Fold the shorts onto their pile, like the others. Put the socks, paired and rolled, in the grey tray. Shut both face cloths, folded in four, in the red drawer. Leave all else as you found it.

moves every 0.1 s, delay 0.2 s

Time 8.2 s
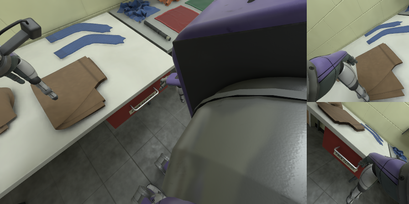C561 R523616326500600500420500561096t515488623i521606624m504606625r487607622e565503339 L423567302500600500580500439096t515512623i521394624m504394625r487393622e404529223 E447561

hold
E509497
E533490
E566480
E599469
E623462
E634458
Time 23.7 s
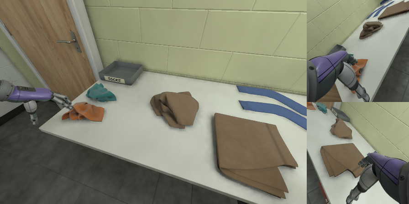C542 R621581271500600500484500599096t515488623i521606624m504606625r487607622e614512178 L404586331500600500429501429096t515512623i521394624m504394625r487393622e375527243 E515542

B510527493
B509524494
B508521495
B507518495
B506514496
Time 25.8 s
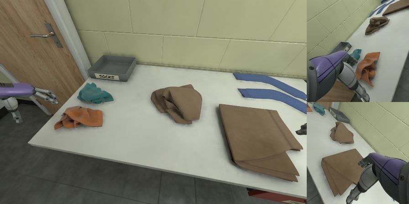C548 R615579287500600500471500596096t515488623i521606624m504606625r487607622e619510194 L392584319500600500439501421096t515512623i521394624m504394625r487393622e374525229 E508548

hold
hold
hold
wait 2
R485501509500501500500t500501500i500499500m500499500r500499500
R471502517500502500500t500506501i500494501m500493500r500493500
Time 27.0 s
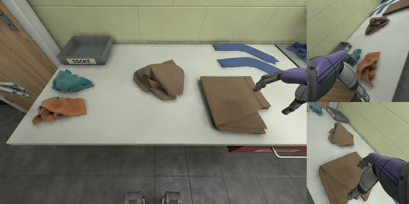C555 R597578309500600500461501592081t515499624i521594626m504595625r488595622e624507219 L381582305500600500450500414096t515512623i521394624m504394625r487393622e376523213 E500555

R486503508t500506500i500495500m500490500r500490500e485468527
R483502510500501500500t500504500i500495500m500495500r500495500e479467533
R475502515500502501500t500503500i500497500m500497500r500497500e466458548
R466503519500502501500t500510499i500493499m500498499
R463504522500502500500t500502500i500498500m500499500
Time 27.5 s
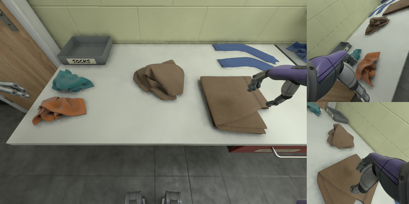C555 R590578314501600500463500593052t515513624i521581626m504579625r488579622e615486234 L381582305500600500450500414096t515512623i521394624m504394625r487393622e376523214 E500555

R466504519500502500500t500509499i500494499m500496499
R475503514500502500500t500497500i500502500m500500501
R481501511e484497518
R484500510501501501500e495502510
R484501510501502501500e498504509
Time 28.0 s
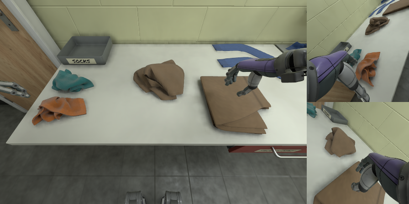C555 R573579323500600499466501594039t515521624i521574625m504576625r488578622e594472259 L382582305500600500450500414096t515512623i521394624m504394625r487393622e376523213 E500555

R483502510e499506510
R481502511500501500500e500507510
R480501512500501500500e500508511
R477502513500502500500e498509514
R470502517500503500500e498513518
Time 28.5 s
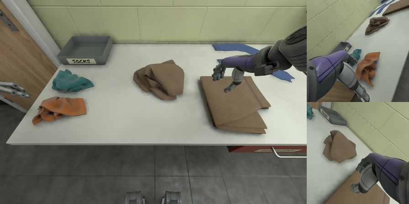C555 R563580329500600500468500595046t515517624i521578625m504578626r488578622e592474265 L381582305500600500450500414096t515512623i521394624m504394625r487393622e376523213 E500555

R465503521500503500500e497517522
R463503521500502500500e497521523
R467507518500502500500e501525522
R475515512e508532520
R482521508e511536518
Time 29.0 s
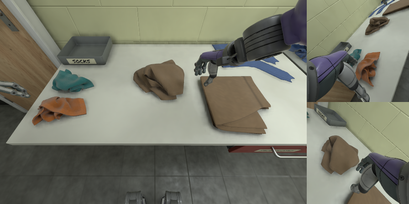C555 R547581339501600500472501596046t515517624i521578625m504578626r488578622e590481276 L381582305500600500450500414096t515512623i521394624m504394625r487393622e376523213 E500555

R485523506501500501500e510537516
R484523506e506536515
R484523506e504537514
R487518505e501530511
R494509503e500514505
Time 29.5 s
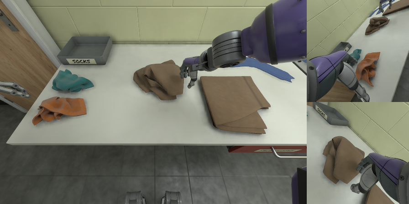C555 R536592344500600500474501596046t515517624i521578625m504578626r488578622e593499286 L381582305500600500450501414096t515512623i521394624m504394625r487393622e376523214 E500555

Re501505501
hold
hold
R499511500e503514502
R499522500e504526504
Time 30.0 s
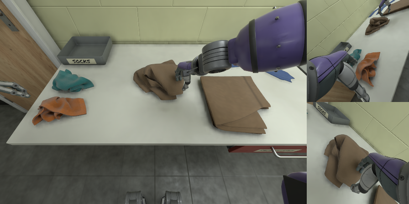C555 R533597345500600500474500596046t515517624i521578625m504578626r488578622e593507289 L381582305500600501450501414096t515512623i521394624m504394625r487393622e376523214 E500555

R501527500
R501525500
R500518500
R500512500
R500509500m500500499
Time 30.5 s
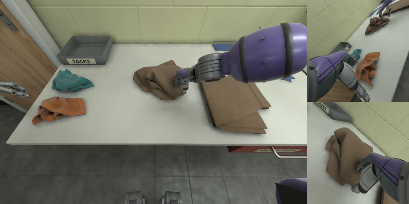C555 R533607345500600500474500596046t515517624i521578625m504578626r488578622e594516290 L381582305500600500450500414096t515512623i521394624m504394625r487393622e376523213 E500555

R500510499i500501501
R500509499
hold
R501509498m500502501
Ri501503501
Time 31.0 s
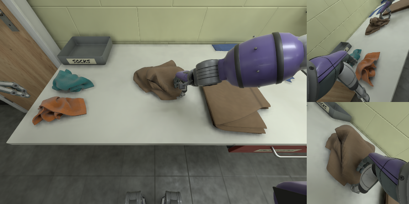C555 R532610346499600502474498596045t515516624i520576625m504576625r488578622e594519291 L381582305500600501450501414096t515512623i521394624m504394625r487393622e376523214 E500555

Ri501504501m500503501
hold
Ri501504501
Ri501502501m500502501r500499500
Rt500505501i501496501m500496501r500495500
Ri500496500m500496500
Rt500505500i500495500m500495500r500495500
Rt500505500i500495500m500495500r500495500
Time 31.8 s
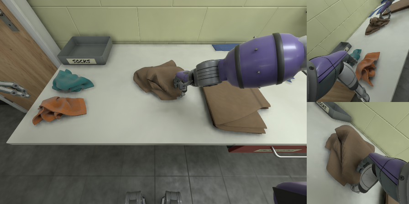C555 R533609346499600502474497596041t515518624i521574625m504574625r488576622e594520291 L381582305500600501450501414096t515512623i521394624m504394625r487393622e376523214 E500555

Rt500505499m500496500r500495500
Ri500496500m500496500r500495500
Rt500504500i500496500m500496500r500495500
Rt500503500m500496500r500495500
Rt500503500i500496500m500496500r500495500
